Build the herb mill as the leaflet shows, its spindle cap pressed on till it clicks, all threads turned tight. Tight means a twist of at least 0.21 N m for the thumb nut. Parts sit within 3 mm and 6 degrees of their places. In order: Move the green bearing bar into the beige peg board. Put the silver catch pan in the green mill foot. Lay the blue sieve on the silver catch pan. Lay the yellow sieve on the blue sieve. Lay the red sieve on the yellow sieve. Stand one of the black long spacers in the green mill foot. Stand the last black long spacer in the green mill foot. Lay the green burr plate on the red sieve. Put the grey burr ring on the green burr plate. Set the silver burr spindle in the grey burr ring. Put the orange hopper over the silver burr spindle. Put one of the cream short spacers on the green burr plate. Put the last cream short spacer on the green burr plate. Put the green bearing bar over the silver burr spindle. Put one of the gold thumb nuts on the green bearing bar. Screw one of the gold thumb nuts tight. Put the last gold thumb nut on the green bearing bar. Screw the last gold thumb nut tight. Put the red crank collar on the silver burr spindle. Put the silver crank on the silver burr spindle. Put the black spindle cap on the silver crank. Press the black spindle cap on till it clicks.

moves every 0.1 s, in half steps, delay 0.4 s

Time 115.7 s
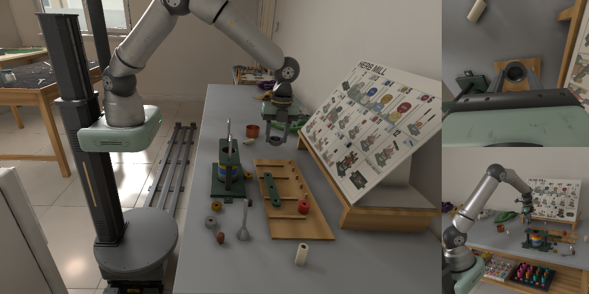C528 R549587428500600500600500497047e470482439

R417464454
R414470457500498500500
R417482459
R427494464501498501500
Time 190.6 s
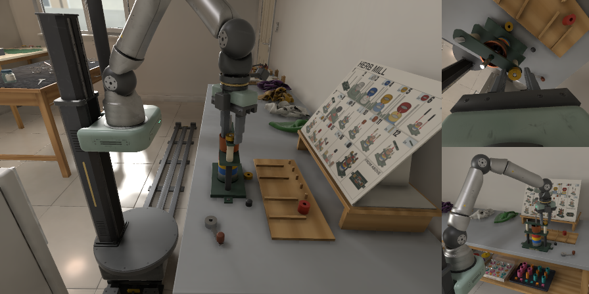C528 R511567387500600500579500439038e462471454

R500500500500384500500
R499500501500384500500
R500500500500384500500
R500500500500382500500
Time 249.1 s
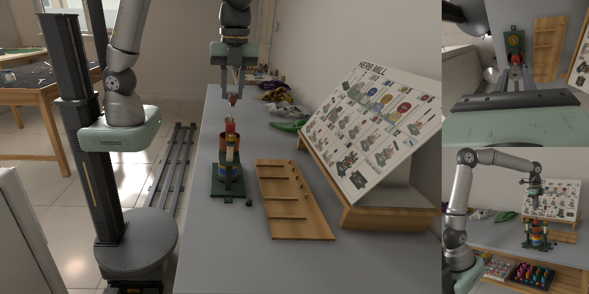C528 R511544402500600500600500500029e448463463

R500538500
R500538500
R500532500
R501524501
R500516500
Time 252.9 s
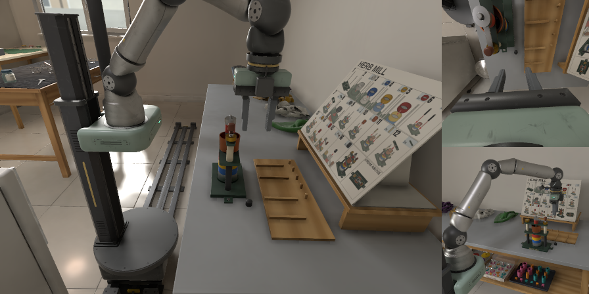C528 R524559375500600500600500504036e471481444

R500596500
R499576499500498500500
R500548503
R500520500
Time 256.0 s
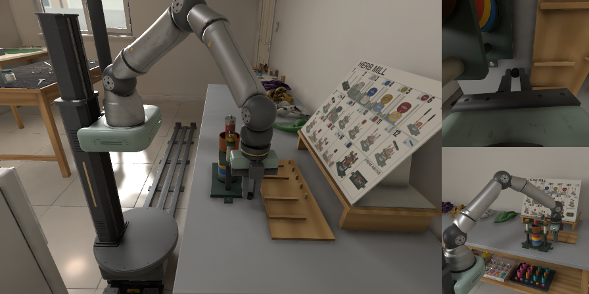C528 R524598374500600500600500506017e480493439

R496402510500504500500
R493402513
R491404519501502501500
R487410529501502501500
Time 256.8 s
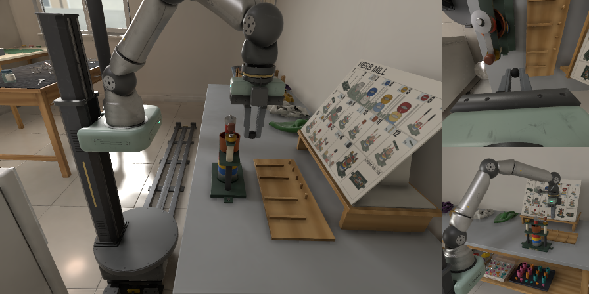C528 R522555380500600500600500503017e466476449

R464516573
R469524562500502500500
R480526541501502501500
R489516520
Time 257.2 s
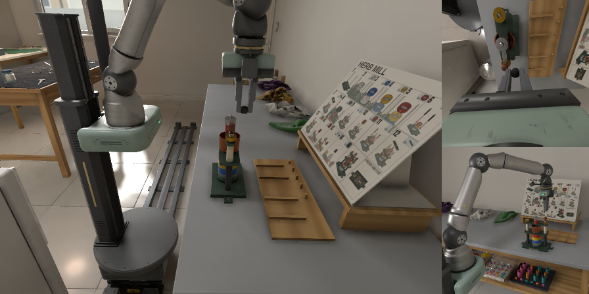C528 R516548392501600500600499501017e457468457

hold
hold
hold
hold
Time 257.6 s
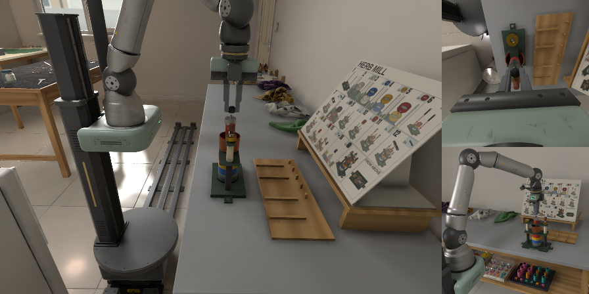C528 R511553402500600500600500500017e450464462

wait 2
R500506500
R500510500
R500512500
R501514499
R501514499
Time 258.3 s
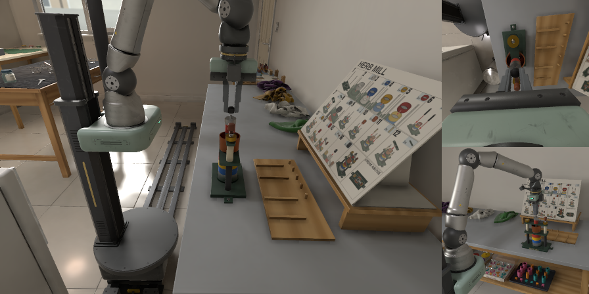C528 R510553402500600500600500500017e451464462

R500510500
R500506500
R500504500500500500513
hold
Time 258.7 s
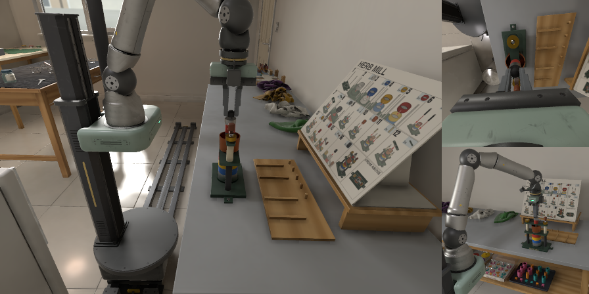C528 R511556402500600500600500500017e452464462

hold
hold
R500496500
R500480500
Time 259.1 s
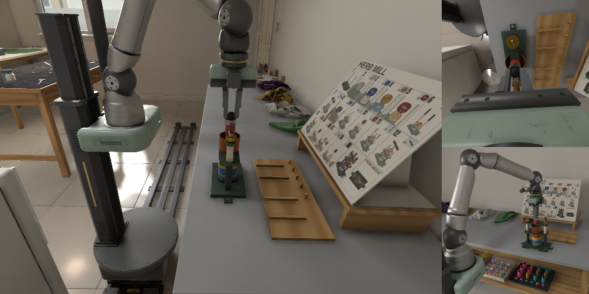C528 R511557402500600500600500500030e452465462

R500466500
R500476500
hold
R501502501
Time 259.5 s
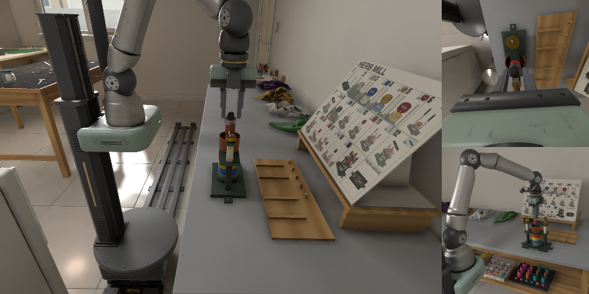C528 R511555402500600500600500500030e451464462

R501502501500500500470
hold
R500500500
hold
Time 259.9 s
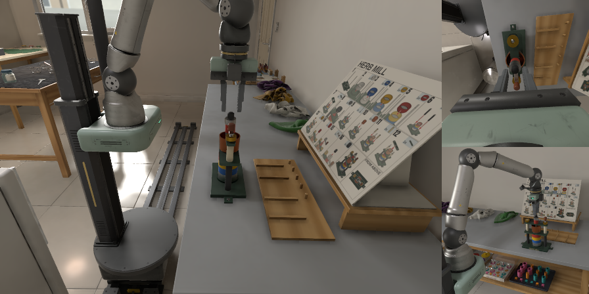C528 R511552402500600500600500500030e450464462

hold
R500504500
R500508500
R500512500
R500514500
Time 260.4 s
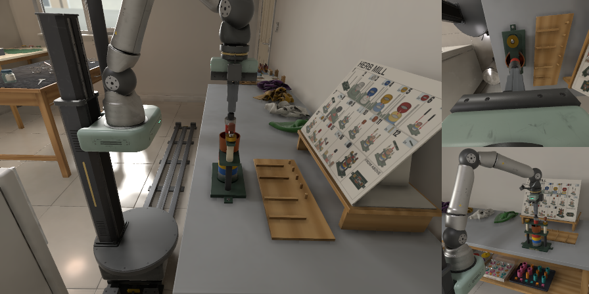C528 R511553402500600500600500500000e451464462

R500520500
R499524501
R499528501
R500532500
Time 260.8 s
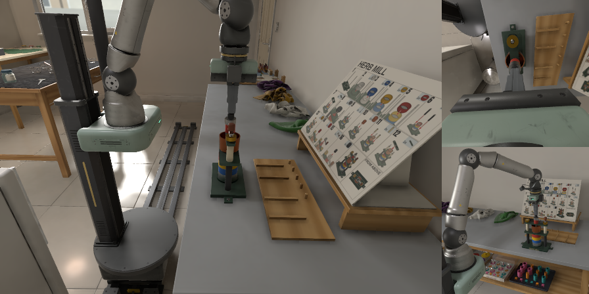C528 R511553402501600500600499500000e451464462

R500532500500500503500
hold
hold
R499522501
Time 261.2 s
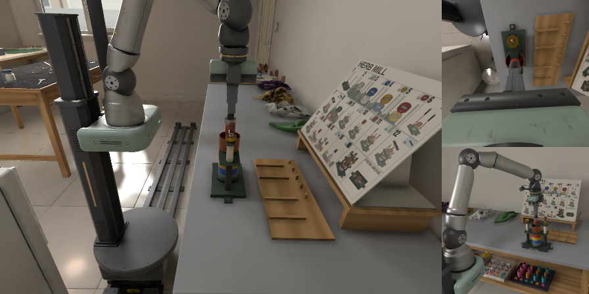C528 R511554402501600500600499500000e451464462

R499512501
R500504500
R500500500500500500530
R500498500
hold
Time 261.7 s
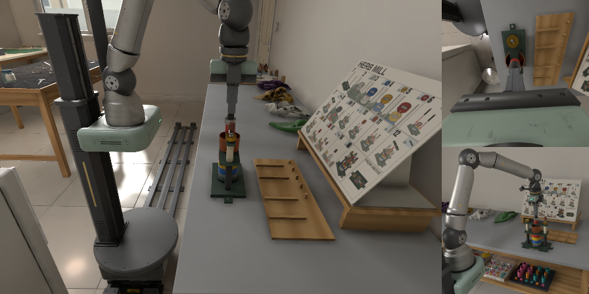C528 R511554402500600500600500500000e451464462

hold
R500502500
R500512500
R500520500
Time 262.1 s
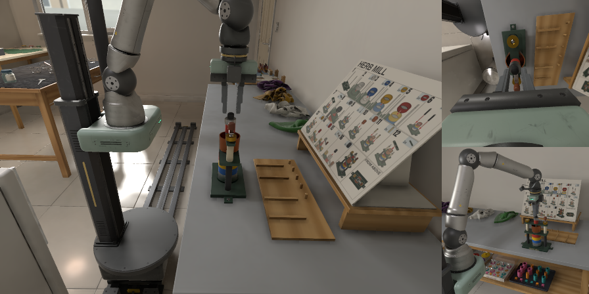C528 R511553402500600500600500500030e451464462

R500518500
R500512500
hold
hold
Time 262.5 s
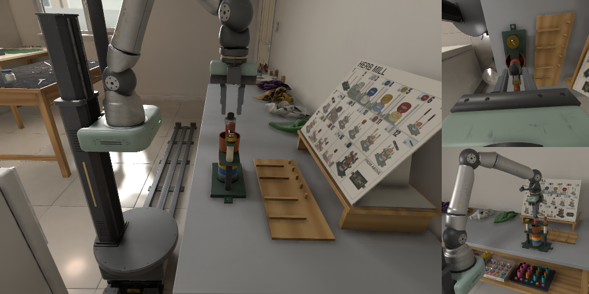C528 R511556402500600500600500500030e451464462

R500500500500500500470
hold
hold
hold
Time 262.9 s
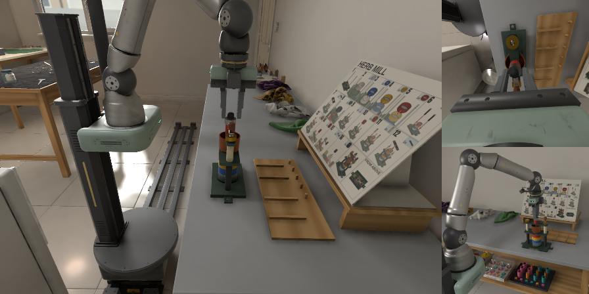C528 R511557402500600500600500500030e452464462

hold
R499492499
R499484499
R500478500
R500476500
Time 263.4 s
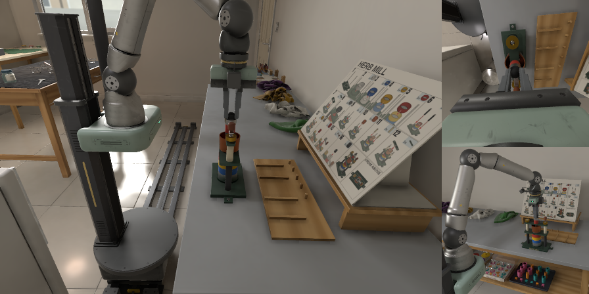C528 R511557402500600500600500500017e452464462

R500478500
R500482500
R500490500
R500494500
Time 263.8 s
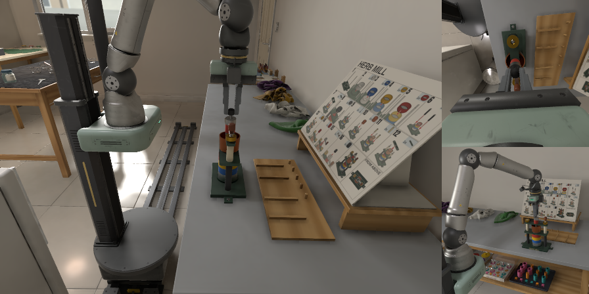C528 R511553402500600500600500500017e450464462

hold
hold
R500502500
R500510500
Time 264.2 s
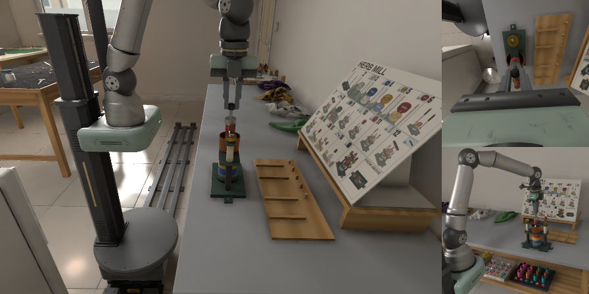C528 R511551402500600500600500500017e450463462

R500518500
R500522500e514506505
R500520500e513506504
R501518501
R499514501
R499510501
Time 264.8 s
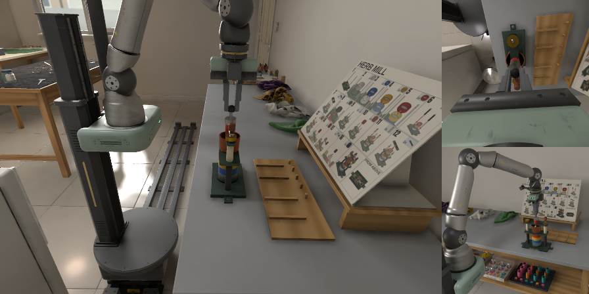C528 R511553402500600500600500500017e451464463

hold
hold
hold
R500504500500500500513
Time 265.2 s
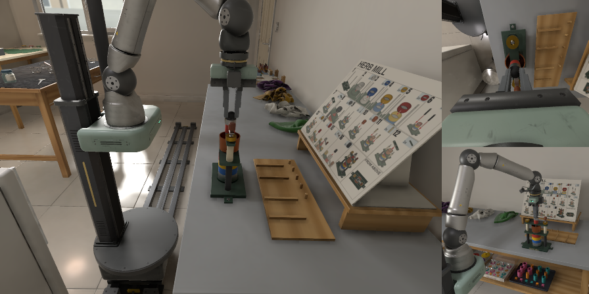C528 R511557402500600500600500500017e452465463

hold
hold
hold
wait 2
R500484500
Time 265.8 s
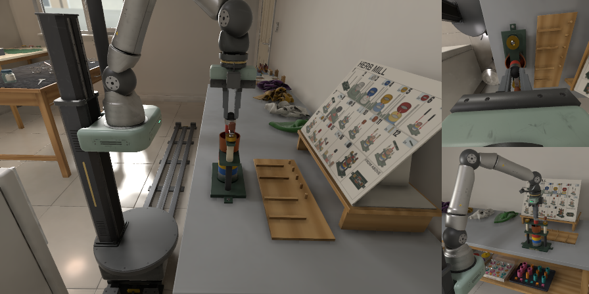C528 R511557402500600500600500500017e452465463

R500460500
R500432500500500500530
R500408500
R500404500
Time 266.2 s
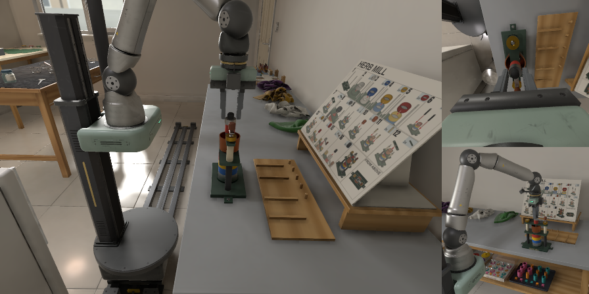C528 R511556402500600500600500500030e452464463

R500420500
R500450500
R500478500
hold
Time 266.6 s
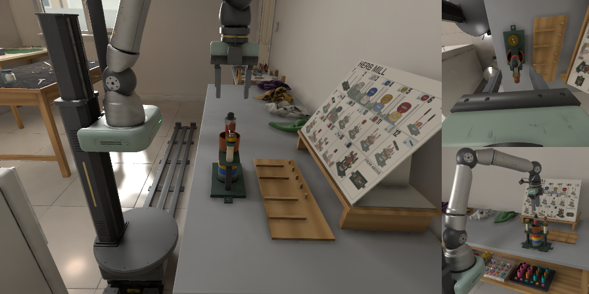C528 R511538402501600500600499500060e446462464

hold
hold
hold
hold
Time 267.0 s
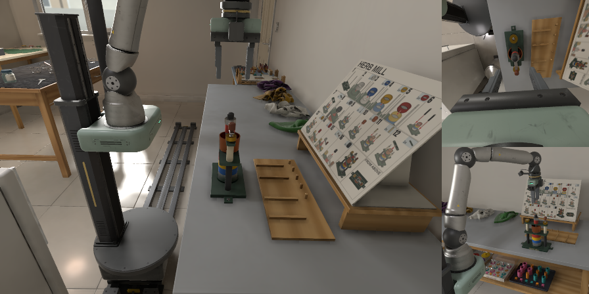C528 R511531402500600500600500500060e445461464

hold
hold
hold
hold
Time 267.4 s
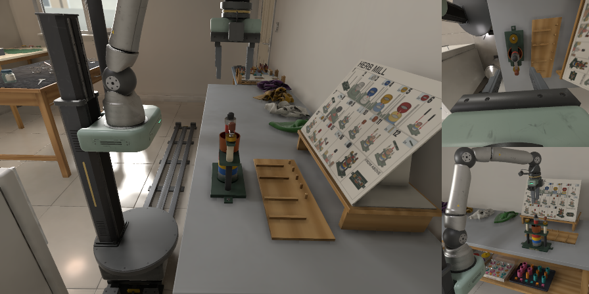C528 R511531402500600500600500500060e445461464

hold
hold
hold
hold
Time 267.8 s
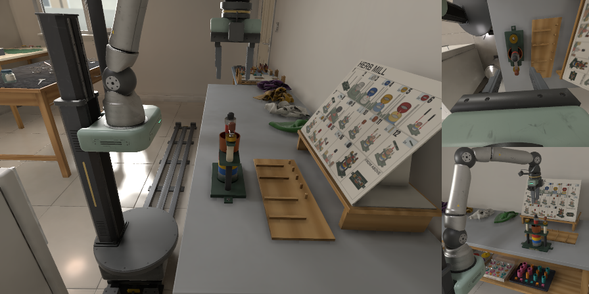C528 R511531402500600500600500500060e445461464

done
